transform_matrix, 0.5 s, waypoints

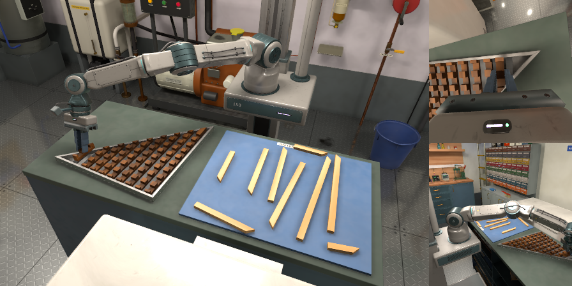R 638 -493 59, 39 8 -92, -10 -99 -13, 18. Base. Camera 1286 243 791, -73 -27 -63, -35 94 0
matrix: 0.916 -0.103 0.387 0.638 -0.144 -0.986 0.079 -0.493 0.373 -0.128 -0.919 0.059; gripper: 0.018
base: 0.000 0.000 0.000

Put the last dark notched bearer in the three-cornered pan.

matrix: 0.916 -0.102 0.387 0.640 -0.144 -0.986 0.080 -0.495 0.374 -0.129 -0.918 0.036; gripper: 0.000
